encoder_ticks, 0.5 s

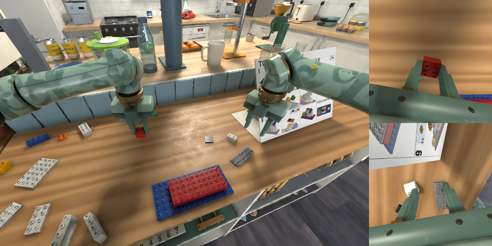R joints 109 28 -92 78 -122 110 -130, 611 -162 86, 0 1 -100, -58 -81 0, 45. L joints 103 46 -83 104 129 -118 112, 528 220 90, 1 1 -100, 25 -97 0, 30. Torso joints 197. Base. Head 10 42. Camera 214 15 436, 73 13 -67, 17 -98 0
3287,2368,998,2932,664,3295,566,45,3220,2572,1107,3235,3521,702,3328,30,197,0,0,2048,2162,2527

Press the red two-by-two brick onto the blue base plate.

3287,2368,998,2931,664,3295,566,45,3187,2533,1144,3428,3556,663,3141,21,197,0,0,2048,2162,2527
